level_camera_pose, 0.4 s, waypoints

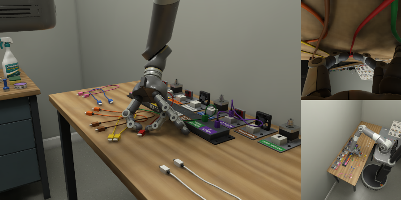R -25 368 816, -16 76 -63, 91 -12 -38, 11, tips 0 -18 158, 30 125 157, 0 16 160, -30 125 157. Base. Camera 378, 0 31 95, 100 1 0
R494592454484576437591488462011t500500500i500500500m500500500r500500500 B500500500

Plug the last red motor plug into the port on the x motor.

R494592454484576437591487462000t500503498i500495505m500492497r500497503
